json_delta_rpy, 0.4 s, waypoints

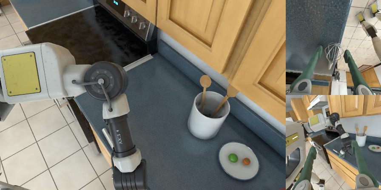R 447 -122 447, -10 99 -11, 99 10 -2, 124. L 456 273 23, -31 36 -88, -76 -65 0, 77. Camera 594 -23 913, -10 61 -79, 99 16 -1

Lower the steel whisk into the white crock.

{"right": {"position": {"x": 0.0, "y": 0.0, "z": -0.1}}, "left": {"position": {"x": 0.2, "y": 0.0, "z": -0.4}, "rotation": {"roll": 0.0, "pitch": 0.1, "yaw": -0.1}, "grip": 0.31}}
